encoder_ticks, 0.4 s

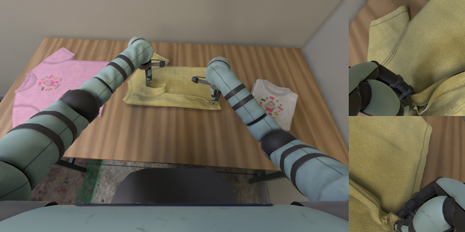R joints 36 17 -27 84 57 -129 104, 486 -176 26, -37 3 -93, 80 -50 -34, 0, tips 11 32 104, 17 45 105, 3 45 105. L joints 58 13 -35 47 57 -92 62, 589 120 29, -37 3 -93, -92 -9 37, 0, tips 10 -42 101, 19 -44 105, 4 -45 105. Torso joints 299. Base. Head 0 58. Camera 98 0 609, 47 0 -88, 0 -100 0
2457,2242,1744,3003,2692,576,3231,0,11,32,104,17,45,105,3,45,105,2709,2200,1650,2583,2691,1004,2756,0,10,-42,101,19,-44,105,4,-45,105,299,0,0,2048,2048,2707

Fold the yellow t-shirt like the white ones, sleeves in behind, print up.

2450,2254,1738,3025,2675,603,3223,7,13,29,104,18,50,105,3,49,106,2700,2209,1649,2611,2682,1015,2758,8,13,-29,105,18,-49,106,3,-49,105,299,0,0,2048,2048,2707
